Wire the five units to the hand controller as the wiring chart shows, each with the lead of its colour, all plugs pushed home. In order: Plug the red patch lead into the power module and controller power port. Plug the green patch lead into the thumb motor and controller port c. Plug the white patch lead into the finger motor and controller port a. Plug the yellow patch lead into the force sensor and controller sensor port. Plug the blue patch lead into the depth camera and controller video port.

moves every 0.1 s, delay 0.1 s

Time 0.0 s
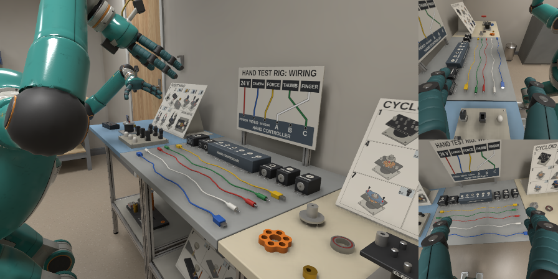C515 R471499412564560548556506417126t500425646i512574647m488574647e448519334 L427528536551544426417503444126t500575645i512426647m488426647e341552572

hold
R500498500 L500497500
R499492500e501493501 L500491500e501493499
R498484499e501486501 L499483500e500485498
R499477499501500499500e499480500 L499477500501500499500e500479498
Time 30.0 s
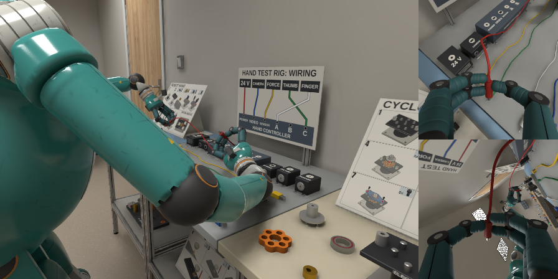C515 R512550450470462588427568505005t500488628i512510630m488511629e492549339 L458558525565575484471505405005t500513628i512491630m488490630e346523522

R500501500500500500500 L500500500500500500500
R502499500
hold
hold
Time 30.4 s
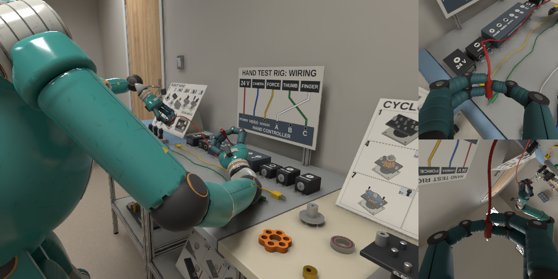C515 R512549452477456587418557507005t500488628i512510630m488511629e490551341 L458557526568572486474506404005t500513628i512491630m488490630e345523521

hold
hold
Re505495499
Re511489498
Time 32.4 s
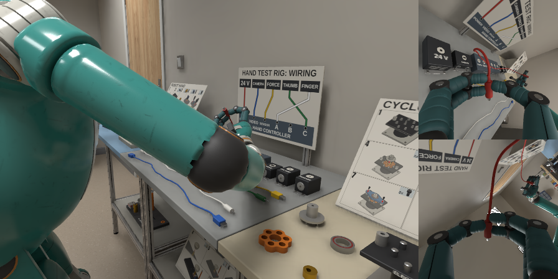C515 R514533454478456587417555507005t500488628i512510630m488511629e504533337 L460542527591530470510417446005t500513628i512491630m488490630e341535514

R500492507500503520500 L503492503457488496500
R499494508500501524500 L503494503456490496500
R499494508501500526500 L504494503456492496500
R500496509502499527500 L504496503456494497500
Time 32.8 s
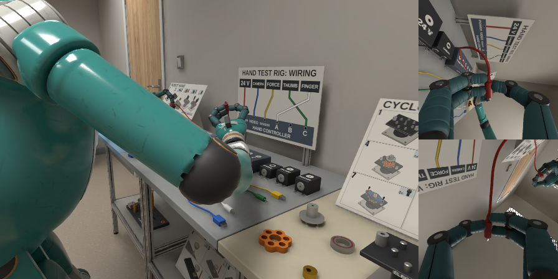C515 R514529457494452588404527509005t500488628i512510630m488511629e501537336 L462538528597505475508401511005t500513628i512491630m488490630e341543508

R499497509502497527500 L504497503455495497500
R499497510503496528500e490514507 L505497503455496496500
R499499511504496529500e489514509 L505498503455497495500
R500500512504495529500e488516510 L505499504455499495500
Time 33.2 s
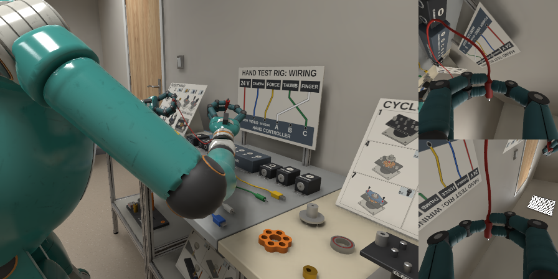C515 R514527461511451586401485504005t500488628i512510630m488511629e497544338 L464536530598485486500430571005t500513628i512491630m488490630e342550502

R500501512505494529500e487516511 L505500504455500495500
R499502512506493530500e487515512 L505500504456501495500
R499501513506493530500e487514513 L505500504456503494500
R499503514507493530500 L506502504455504493500
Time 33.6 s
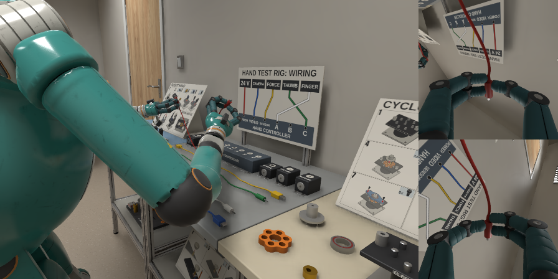C515 R515528467525453584418443493005t500488628i512510630m488511629e491550343 L466535532596472501497491600005t500513628i512491630m488490630e344555496

R499504514508492531500 L506502505456504492500
R499505515509492531500 L506503504456504492500
R499506515509492531500 L507504504456505491500
R499507516510491531500e488509517 L507505505456505490500
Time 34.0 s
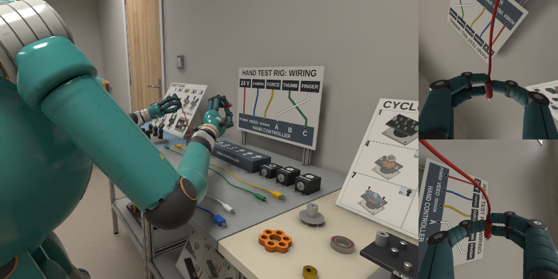C515 R514530473537457583454414476005t500488628i512510630m488511629e485556350 L469536534592466517506556583005t500513628i512491630m488490630e348560491

R499507516511492531500e489507518 L507505506457505490500
R499508518511492532500 L508506506457506489500
R499510518511492532500 L508506506457506489500
R499511519511492532500 L508508507457505488500
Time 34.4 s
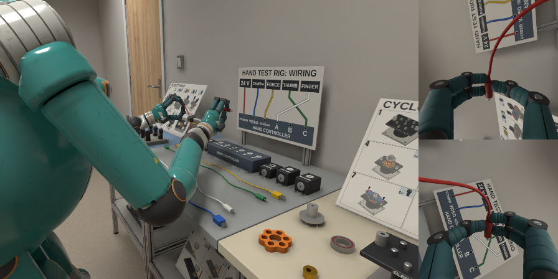C515 R514533480545464581502409458005t500488628i512510630m488511629e479560358 L472539537589467532524592531005t500513628i512491630m488490630e353565485

R499512519512493533500 L508509507457505487500
R498513521512494533500 L509511507457505487500
R498515522511494533500 L509512507457504487500
R499517523511495533500 L510514508457503487500
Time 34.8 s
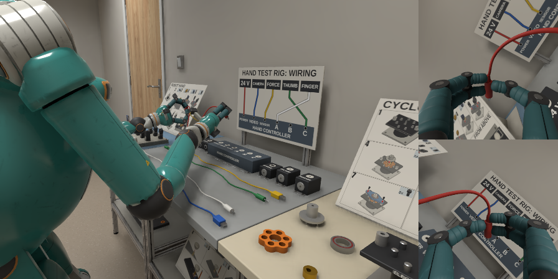C515 R514539489552474581549431447005t500488628i512510630m488511629e472563368 L476543541585475546542585467005t500513628i512491630m488490630e361568479

R499519524511496533500 L510517509458503487500
R499519524510496532500 L511518509460502487500
R499519523509497528500 L510517509463501488500
R499520522505498523500 L510517508470499491500
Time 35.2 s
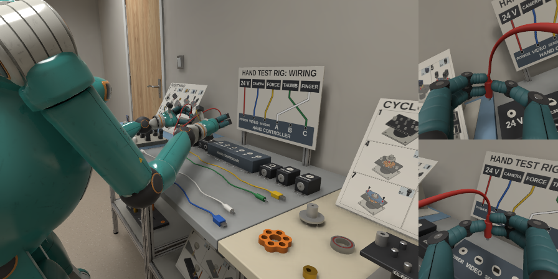C515 R514547499556488582577471443005t500488628i512510630m488511629e464563378 L481551544584489554553539425005t500513628i512491630m488490630e372571469

R499521523500499517500 L510521508477498495500e526498486
R500521522498499510500e501489520 L511521508486498498500e517497496
R500521520e498490519 L510520508494499500500e508497505
R499516514e496493515 L506516506e503498507
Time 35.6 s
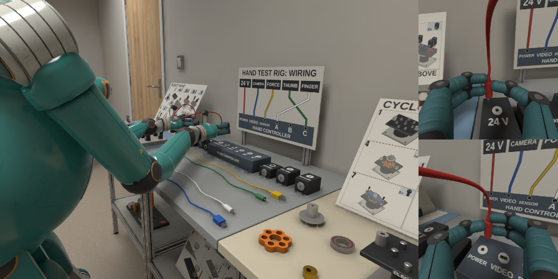C515 R514557509556499583582490444005t500488628i512510630m488511629e462559388 L486559548582500557557512418005t500513628i512491630m488490630e383571464

R498506507 L502506503
hold
hold
hold
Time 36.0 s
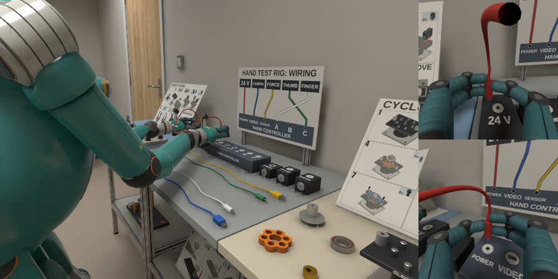C515 R513559512556499583582490444005t500488628i512510630m488511629e460557392 L487562549582500557557512418005t500513628i512491630m488490630e383570466

L500500500
hold
hold
hold
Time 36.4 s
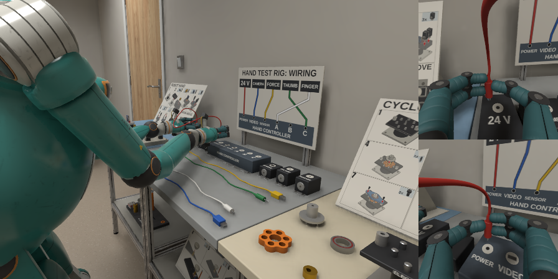C515 R513559512556500583582489444005t500488628i512510630m488511629e460557392 L487562549582500557557512418005t500513628i512491630m488490630e383570466

hold
hold
hold
hold
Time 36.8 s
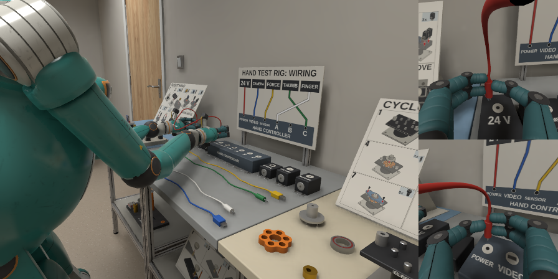C515 R513559512556500583582489444005t500488628i512510630m488511629e460557392 L487562549582500557557512418005t500513628i512491630m488490630e383570466

hold
hold
hold
hold
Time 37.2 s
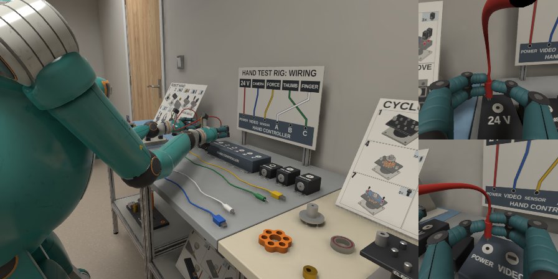C515 R513559512556500583582489444005t500488628i512510630m488511629e460557392 L487562549582500557557512418005t500513628i512491630m488490630e383570466

hold
hold
Le497500504
L501500500e492500509
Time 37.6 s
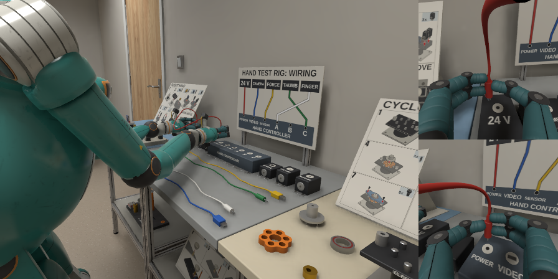C515 R513559512556500583582489444005t500488628i512510630m488511629e460557392 L487562549582500557557512418005t500513628i512491630m488490630e383570466

Le490499512
Le490499512
L500499499e491499512
Le491499511
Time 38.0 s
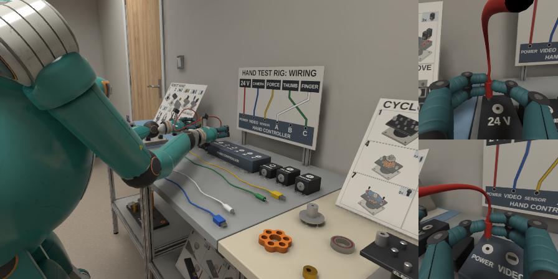C515 R513559512556500583582489444005t500488628i512510630m488511629e460557392 L487562549582500557557512419005t500513628i512491630m488490630e380570470

Le492498511
Le492497511
Le493497511
Le493497512
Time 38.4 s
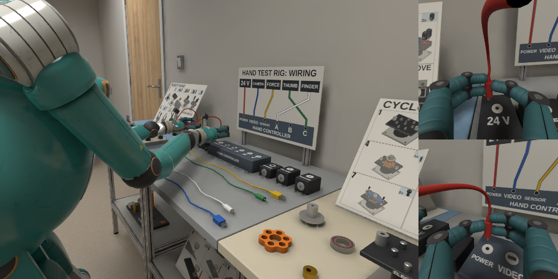C515 R513559512556499583582489444005t500488628i512510630m488511629e461557392 L487562549582500557557512419005t500513628i512491630m488490630e376569475

R500501500 L501501500499501500500e493496512
Le493496513
Le492495514
L500500499e492494514
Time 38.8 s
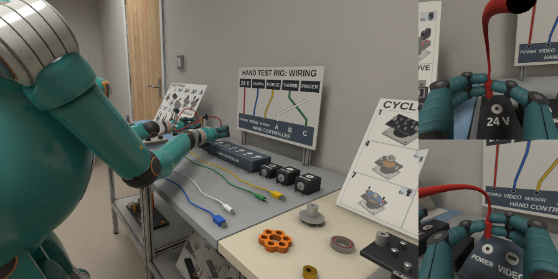C515 R513560512556500583582489444005t500488628i512510630m488511629e460557392 L487563549582501557556512418005t500513628i512491630m488490630e373567480

Le492493516
Le492492518
L500501500e491490521
L501499500e492486524
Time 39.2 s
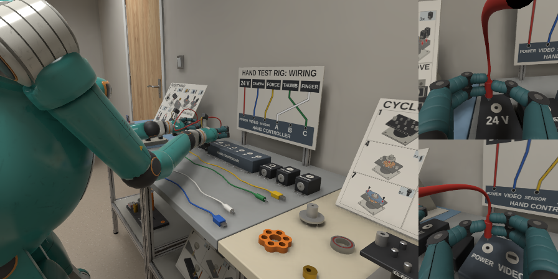C515 R513560512556500583582489444005t500488628i512510630m488511629e460557392 L487563549582501557556512418005t500513628i512491630m488490630e369565487

L501500499e492484526
Le494484523
hold
Le499496505
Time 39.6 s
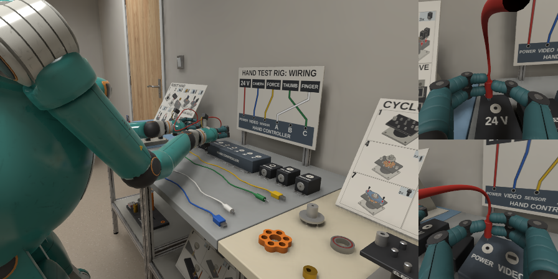C515 R513559512556499583582489444005t500488628i512510630m488511629e460557392 L487562549582500557556512418005t500513628i512491630m488490630e366559497

hold
hold
L501500500
R501504500500500501500 L503505498499500499500
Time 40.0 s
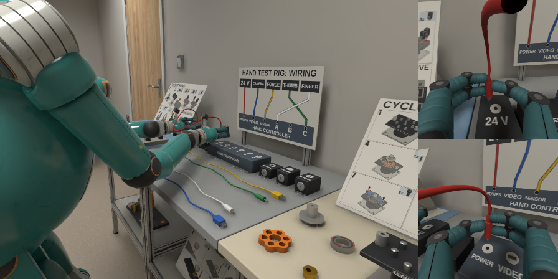C515 R513560512556500583582489444005t500488628i512510630m488511629e460557392 L487562549582501557556512418005t500513628i512491630m488490630e366558498

R501508500501500502500 L505510497499500498500e509514479
R501510500501500502500 L504513497e511517474
R500509500 L503511497499500499500e510513478
R500506500500500501500 L502507499e506507488
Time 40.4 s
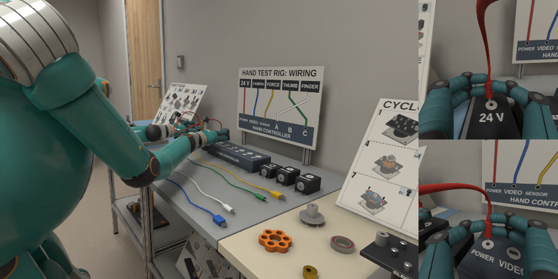C515 R514563512556500583582492444005t500488628i512510630m488511629e460557392 L489567547582500557556510418005t500513628i512491630m488490630e369562491

Le502502496
hold
hold
hold
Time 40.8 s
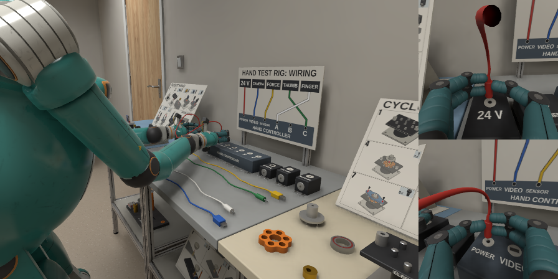C515 R514564512556500583583492444005t500488628i512510630m488511629e460557392 L489568547582500557556509418005t500513628i512491630m488490630e371564488

hold
R501501500 L500501500
L500502499
R501502500 L500504499e503505490
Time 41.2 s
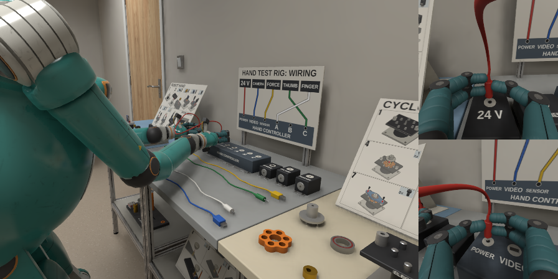C515 R514564512556501583582492444005t500488628i512510630m488511629e460557392 L489568547582500557556509418005t500513628i512491630m488490630e371564488

R501504500 L499504500e505506488
R500505500 L500505500e504505489
R500504500 L500505501500499500500e505504490
R500505500 L499506501e504504490
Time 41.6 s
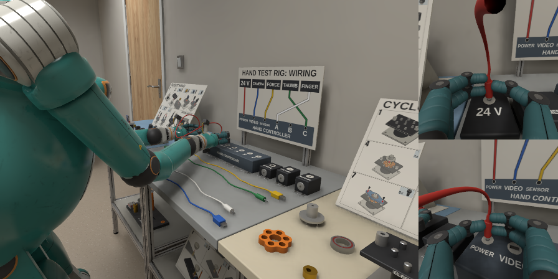C515 R514565512556500583583492444005t500488628i512510630m488511629e460557393 L489569547583499556556509418005t500513628i512491630m488490630e372566484

R501506500500500500500 L499507500e504504490
R501507500 L499509501e504505490
R500508500 L500510501e505505489
R501500500 L500500501e498498504
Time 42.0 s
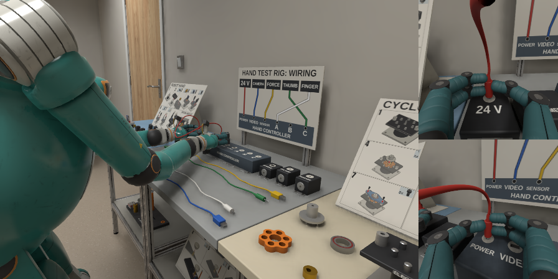C515 R514566512556500583583492444005t500488628i512510630m488511630e460556393 L489570547582499557557509418005t500513628i512491630m488490630e374567480

Le495497508
hold
hold
hold
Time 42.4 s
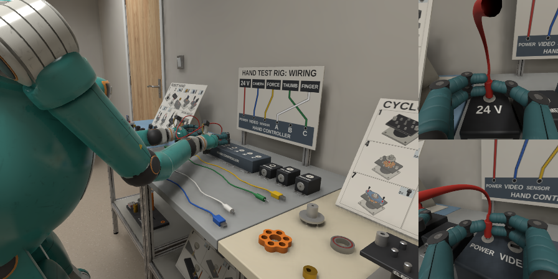C515 R514566512556500583583492444005t500488628i512510630m488511630e460557393 L489570547582500557557509418005t500513628i512491630m488490630e373567482

hold
R500500500t500512493i500490495m500489495 Lt500488493i500510494m500511494
R499500499 L500499500499500501500
L499500499498500503500
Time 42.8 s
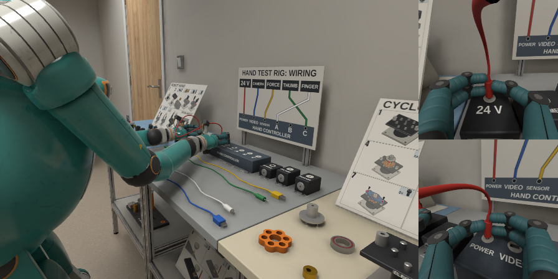C515 R514566512556500583582492444005t500488628i512510630m488511630e460557393 L489570547582500557557509418005t500513628i512491630m488490630e373567482

R499502499 L499502499498500503500e494494512
R500505499 L500505499498501503500e498497505
R500507500 L500507499t500487492i500511494
R500509500 L500509499
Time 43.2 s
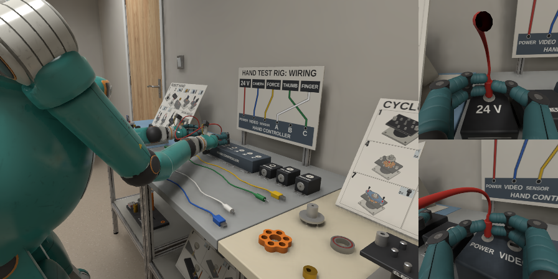C515 R514566512556500583582492444005t500488628i512510630m488511630e460557392 L489570547582504557556509418005t500512628i512491630m488490631e371564486

R500511500 L499511500
R501512500 L499513501e504507488
R501514500 L499515501
R501513500 L499514501500499501500
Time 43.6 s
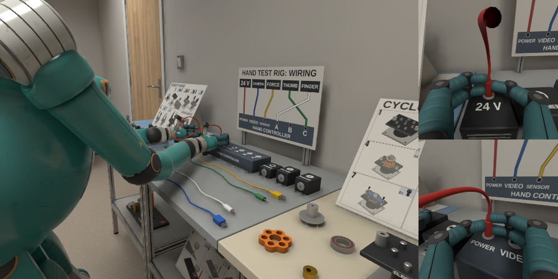C515 R514568512556499583582492444005t500488628i512510630m488511631e461556393 L489571546583504556556509417005t500512628i512491630m488489631e372565484

R500514499 L499515500
R501502502500500500500 L501502502500500500500
R501501501499500501500t500513492i500489494m500488493 L500502501499500501500
hold
